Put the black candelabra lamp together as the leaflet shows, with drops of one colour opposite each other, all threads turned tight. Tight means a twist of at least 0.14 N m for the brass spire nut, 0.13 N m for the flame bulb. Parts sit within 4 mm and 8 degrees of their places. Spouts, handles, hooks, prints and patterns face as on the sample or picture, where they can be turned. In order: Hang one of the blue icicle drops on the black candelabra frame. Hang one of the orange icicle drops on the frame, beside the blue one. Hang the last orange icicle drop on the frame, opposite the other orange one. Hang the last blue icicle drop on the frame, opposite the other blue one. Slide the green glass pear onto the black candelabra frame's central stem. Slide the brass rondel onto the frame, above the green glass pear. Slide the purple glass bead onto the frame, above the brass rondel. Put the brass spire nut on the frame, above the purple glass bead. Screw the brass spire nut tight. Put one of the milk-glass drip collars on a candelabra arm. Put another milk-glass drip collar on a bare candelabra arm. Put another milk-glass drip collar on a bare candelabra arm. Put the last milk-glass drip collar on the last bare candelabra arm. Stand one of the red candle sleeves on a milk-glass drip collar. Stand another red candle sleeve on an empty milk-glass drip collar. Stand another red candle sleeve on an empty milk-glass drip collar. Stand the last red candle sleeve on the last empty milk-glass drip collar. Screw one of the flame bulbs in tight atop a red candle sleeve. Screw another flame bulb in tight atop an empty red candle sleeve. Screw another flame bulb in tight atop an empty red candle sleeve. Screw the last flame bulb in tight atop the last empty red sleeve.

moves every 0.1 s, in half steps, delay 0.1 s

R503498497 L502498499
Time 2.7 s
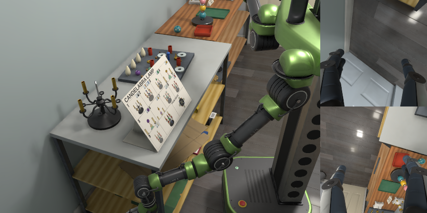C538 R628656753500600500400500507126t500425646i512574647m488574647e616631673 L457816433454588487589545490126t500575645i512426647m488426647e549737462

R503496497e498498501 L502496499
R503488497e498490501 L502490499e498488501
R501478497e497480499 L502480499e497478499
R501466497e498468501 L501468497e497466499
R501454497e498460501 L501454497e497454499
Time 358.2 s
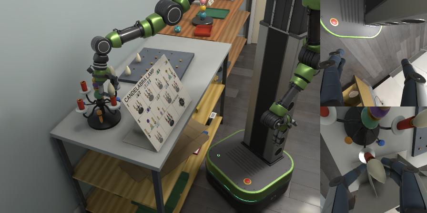C538 R431698536511596527537470588034t500475645i512526646m488525646e505625580 L652786539533592521577461550126t500575645i512426647m488426647e665675549

R511496501498354501500
R511498501498354501500
R509498504499354498500
R507498504499354498500
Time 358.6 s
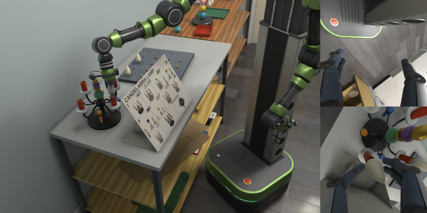C538 R432698536487596527460470587041t500471645i512528646m488528647e506627580 L652786539533592521577461550126t500575645i512426647m488426647e665675549

R506496507499354498500
R506496507499356498500
R507496509500356500500
R507496509500356500500
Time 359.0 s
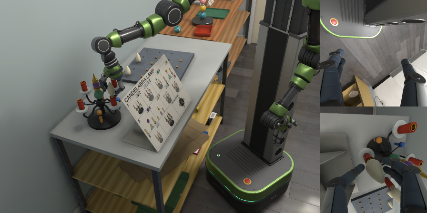C538 R432698536472596508409470528041t500471645i512528646m488528647e505626580 L652786539533592521577461550126t500575645i512426647m488426647e665675549

R505498509500354500500
R502498508502354499500
R502498506502354499500
R500496506502354499500
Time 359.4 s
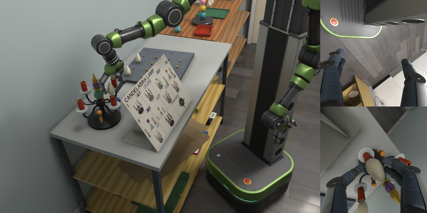C538 R432698537474595484418470451041t500471645i512528646m488528647e506627580 L652786539533592521577461550126t500575645i512426647m488426647e665675549

R499496504502354499500
R499496504502354499500
R499498502502354499500
R499498502502354499500
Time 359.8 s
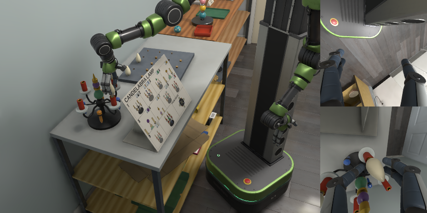C538 R431698537494595471481470406041t500471645i512528646m488528647e505626580 L652786539533592521577461550126t500575645i512426647m488426647e665675549

R496498501500354500500
R498498499501354502500
R498496499501354502500
R499498496501354502500
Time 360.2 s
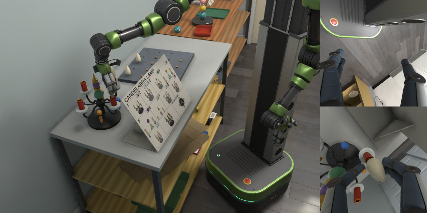C538 R431698537518595476557470424041t500471645i512528646m488528647e504624580 L652786539533592521577461550126t500575645i512426647m488426647e665675549

R499496496501354502500
R499498496499358502500
R499498496499380502500
R499498498499408502500
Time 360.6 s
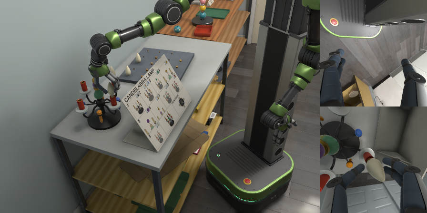C538 R431698536530595495594470482041t500471645i512528646m488528647e505624580 L652786539533592521577461550126t500575645i512426647m488426647e665675549

R502498499499444502500
R502498501
hold
hold
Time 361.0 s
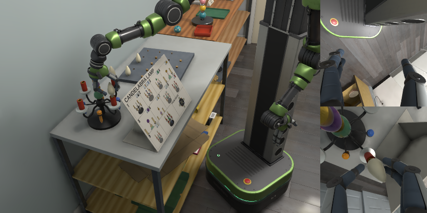C538 R431698536528596509591471529041t500471645i512528646m488528647e505625580 L652786539533592521577461550126t500575645i512426647m488426647e665675549

hold
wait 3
R505498503
R505498505
hold
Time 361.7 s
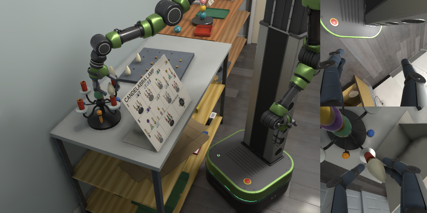C538 R431698536527596509591471531041t500471645i512528646m488528647e505626580 L652786539533592521577461550126t500575645i512426647m488426647e665675549

hold
hold
hold
R504496499502500499500t500504500i500496500m500495500
R503496497502504499500
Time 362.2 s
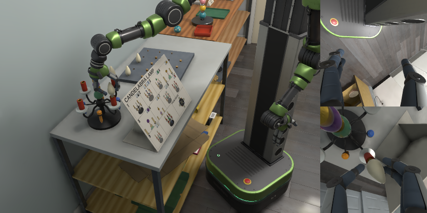C538 R431698536527596509591471531041t500471645i512528646m488528647e505627580 L652786539533592521577461550126t500575645i512426647m488426647e665675549

R501496498502520499500i500496500m500495500
R502498501500546500500t500504500i500496500m500495500
R504498505500582500500i500496500m500495500
R505498509500614500500t500503501i500501501m500499500
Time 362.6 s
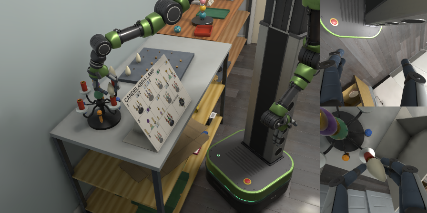C538 R431698536529595506594470517031t500476645i512524646m488523647e504624579 L652786539533592521577461550126t500575645i512426647m488426647e665675549

R505498509500634500500t500499500i500500501
R505498509501644502500t500505499i500496499m500496499
R507500509502646501500t500511496i500491497m500491497
R508498508502648501500t500515495i500489496m500488496
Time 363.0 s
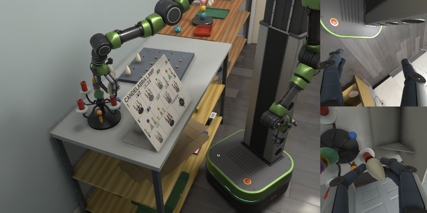C538 R431698536527595487585470457030t500476645i512523647m488522647e505625580 L652786539533592521577461550126t500575645i512426647m488426647e665675549

R510498506502646501500
R510498506502646501500i500490497m500488496
R511496503500646500500m500489497
R511496501500646500500
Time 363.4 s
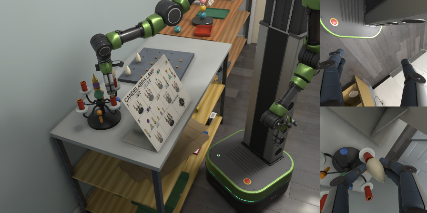C538 R431698537504596471514471405026t500477645i512521646m488520646e505626580 L652786539533592521577461550126t500575645i512426647m488426647e665675549

R511498501500646500500
R510496499502646499500
R510496497502648499500
R509496495500648500500
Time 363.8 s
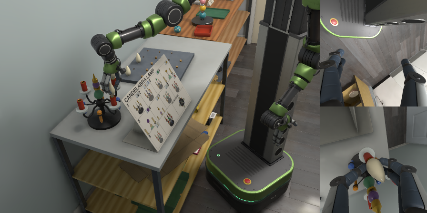C538 R432698537481596478439471426026t500477645i512521646m488520646e505626580 L652786539533592521577461550126t500575645i512426647m488426647e665675549

R507498494500646500500
R507498494500646500500
R504496493500646500500
R502498493498648501500
